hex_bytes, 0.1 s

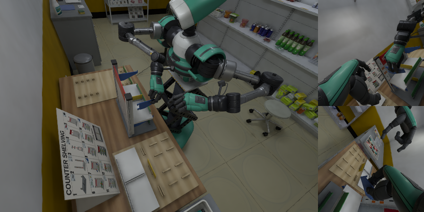R 18 579 542, -34 92 -21, 38 -7 -92, 0, tips 15 39 124, 23 51 125, 6 52 125, -10 43 56, -22 42 51. L 126 484 427, -49 85 21, 86 51 -5, 47, tips 16 -4 123, 15 -89 124, 6 -44 74, -10 -40 66, -21 -39 60. Base. Camera 1582, 7 75 66, 100 -9 0

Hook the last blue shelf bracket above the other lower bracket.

800800800800800800FFB800800800800800800800800800800800800800800800800800800800800800832800800800800800800800800800800800800800800800800800800
